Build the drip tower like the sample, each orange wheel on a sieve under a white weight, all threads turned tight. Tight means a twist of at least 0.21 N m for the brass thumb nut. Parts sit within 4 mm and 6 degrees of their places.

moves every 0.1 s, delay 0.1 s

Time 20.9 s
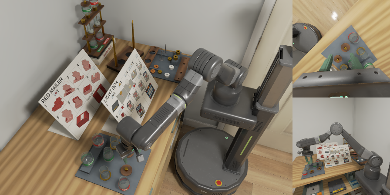C549 R484747375499600503415501447053e555657425

R487527472498502500500
R492521483499501500500
R496515493
R499507499
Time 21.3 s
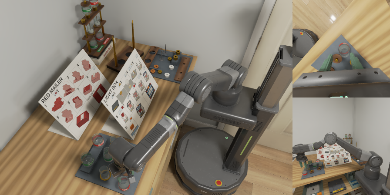C549 R478759362501600501414501450053e549674416

hold
hold
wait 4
R501499502
hold
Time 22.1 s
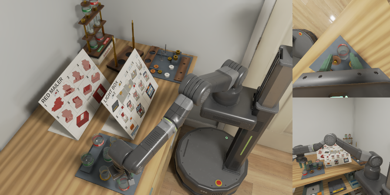C549 R477761362500600500414500450053e548675415

hold
hold
R498503502
R495507502
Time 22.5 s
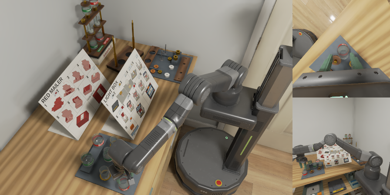C549 R477761362500600500414500450053e548675415

R495512502
R497514502
R499514502
R500510501
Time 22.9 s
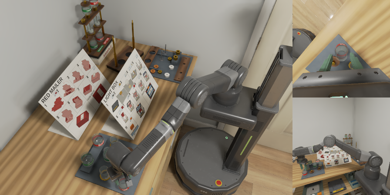C549 R475767363500600500414501450053e546679415

R501505501
hold
hold
R501499500500500500460
R501499500500500500460
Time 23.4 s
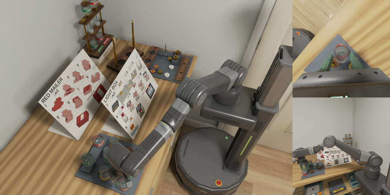C549 R475769363500600500414500450053e546680415

R501499501500500500460
R501499501
R501499501500500501465
hold
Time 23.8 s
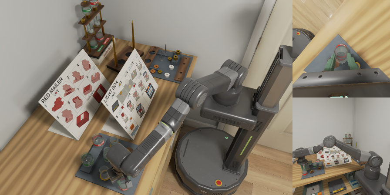C549 R475769363500600500414501450035e546680414

hold
hold
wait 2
R501492501
R501482502
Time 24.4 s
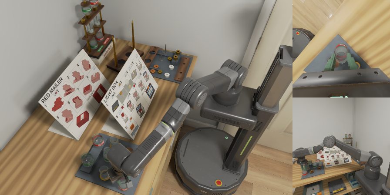C549 R475769363500600500414500450034e546680414

R504470507
R508462514
R514458526500496500500
R518457537500491499500
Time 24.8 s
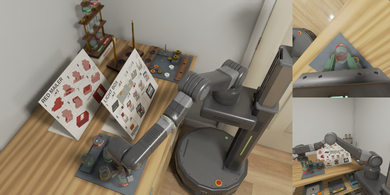C549 R476758366499600500414500450034e548671418

R521460545500490499500
R521465549500491500500
R519469552500491500500
R515472555501491500500
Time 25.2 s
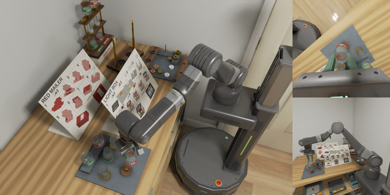C549 R484741384499600499421499438034e557649432

R511475558501490499500
R508477559501490499500
R504479560500490500500
R502480560500490500500
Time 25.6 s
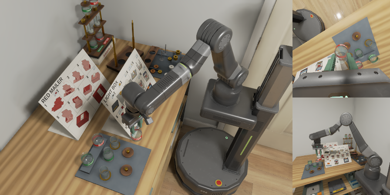C549 R489730409500600500431500427034e565635448

R501482561501490500500
R500483561501490500500
R499483561501491500500
R499483562501491500500
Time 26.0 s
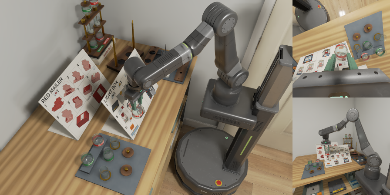C549 R490722435500600500443499418034e571627463

R500483562500491500500
R500483561500491500500
R499483561501490500500
R499482561501490500500
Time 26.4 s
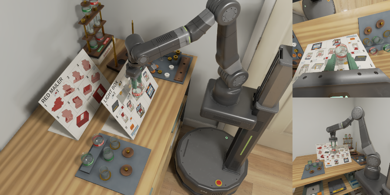C549 R489715462500600499455499411034e576623474

R500483562501491500500
R500483562501491500500
R499483561501491500500
R499483561500491500500
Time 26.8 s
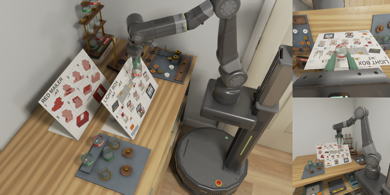C549 R489708489500600500469500405034e578622483

R500483561500491500500
R500483561501490500500
R499483561501490500500
R499483561501491500500
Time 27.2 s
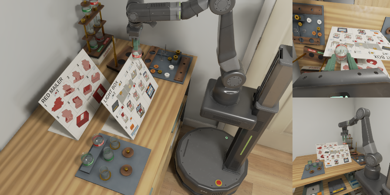C549 R489700516500600499483499401034e576622491

R499485561501491500500
R499486561501490500500
R497490561500490500500
R494495561500490500500
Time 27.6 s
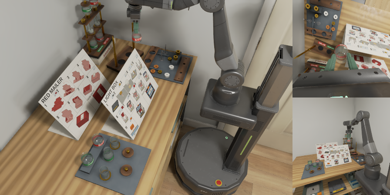C549 R488694543500600500498500400034e570626500

R490503560501490500500
R486511558501490501500
R483520553500490501500
R481529548501491500500
